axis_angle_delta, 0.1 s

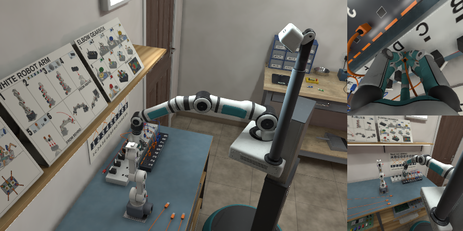R 747 297 67, 9 3 -100, 95 31 10, 6, tips 0 -13 145, 13 -4 146, 6 8 146, -5 8 145, -11 -3 146. Base. Camera -232 1455 1289, 44 -72 -53, -84 -54 5

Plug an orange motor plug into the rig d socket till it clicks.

position: -0.3 -0.1 -1.2; rotation: -0.31 0.95 -0.01 0.4; gripper: 2.5; thumb: 0.0 2.5 -1.8; index: -3.5 0.9 -3.0; middle: -2.0 -2.9 -3.0; ring: 1.9 -2.8 -2.9; little: 3.4 0.9 -3.1
